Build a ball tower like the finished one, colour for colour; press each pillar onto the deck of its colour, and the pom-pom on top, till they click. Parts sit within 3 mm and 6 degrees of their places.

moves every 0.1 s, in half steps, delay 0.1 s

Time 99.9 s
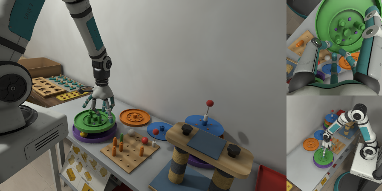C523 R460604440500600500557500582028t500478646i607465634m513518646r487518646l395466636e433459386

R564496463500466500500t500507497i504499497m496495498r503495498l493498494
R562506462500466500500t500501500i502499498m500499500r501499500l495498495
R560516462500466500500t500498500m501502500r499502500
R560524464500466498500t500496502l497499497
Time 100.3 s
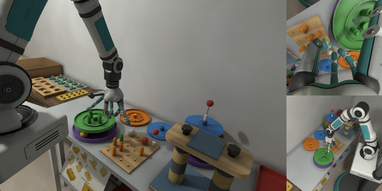C523 R473606432500600500534500594023t500480646i611464631m512516646r489516646l390464632e439460384

R556532468500468498500t500498501i502499498
R545542473498474498500i503499497
R535548478498480498500l496499496
R520540486
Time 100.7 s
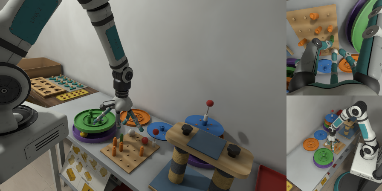C523 R483615427500600500514500599027t500478647i612464630m512518646r488517646l390464631e448465387

R507526493
R500510496500500500500
R500502498
hold
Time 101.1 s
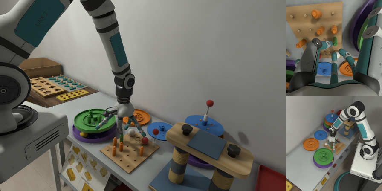C523 R484618426500600500513500599027t500478647i611464630m512518646r488517646l389464631e450467389

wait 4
R498498500
hold
hold
hold
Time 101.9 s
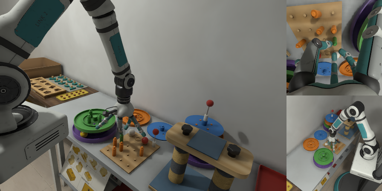C523 R484618426500600500513500599027t500478647i611464630m512518646r488517646l389464631e450467389

R498522498502500500500
R496542500
R498542500
R500530500t500502500i501500499m500499500r501499500l498499498
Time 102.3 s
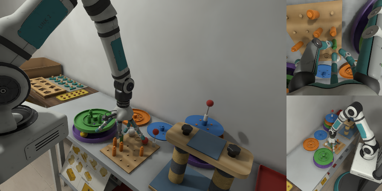C523 R484625426500600500513500599027t500478647i611464630m512518646r488517646l389464631e453471392

R500520498t500505500m498496500r502496500
R498510498t500505500
R498504498t500505500m497496500r503496500
Rt500504500m497496500r503497500
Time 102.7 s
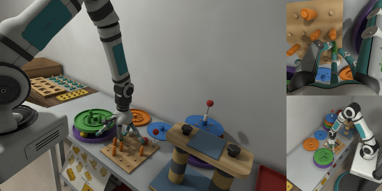C523 R484628426500600500513500599018t500484647i610464632m511514646r490514647l389464631e455473394

Rt500508496m496495497r504495497l499500499
Rt500515490i499500501m492489492r508489492l502501502
R500498498t500517489i495502504m491488491r509487491l505502505
Rt500514491i493502506m492490493r508488492l507502506
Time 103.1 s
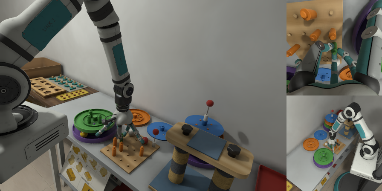C523 R484628426500600500513500599013t500487645i608465633m509512646r491512646l391465633e455473394

Rt500516490i494502505m491489492r509487491l507502505
Ri494502505m491488491l506502504
R500496498t500517489i496501503r509486490l504502503
R500488498l506502504
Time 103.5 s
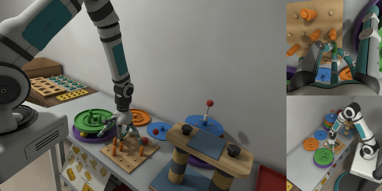C523 R484628426500600500513500599013t500487645i601467639m509512645r491512646l399467639e455473394

R498476500l506502504
R494452503
R485430512500502500500
R467422531500506500500
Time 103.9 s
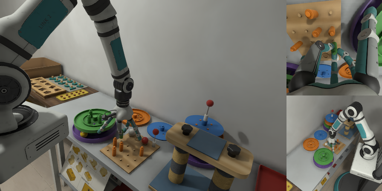C523 R482619428500600501514499599013t500487645i601467640m509512645r491512646l405469643e449467390

R447426547500510500500t500518488i499501501m490487490r510485489l502500501
R433440561500510500500t500520487m489486489r511484488
R424458568500510502500
R420476572500512502500
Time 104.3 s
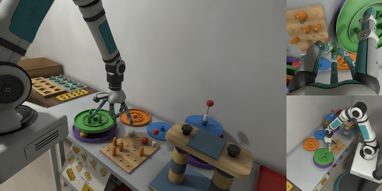C523 R469606441501600500521500598012t500487645i600468640m508512645r491512646l406469643e437461388

R422488572500512500500
R428506567502508500500
R440522556502506502500
R462528532
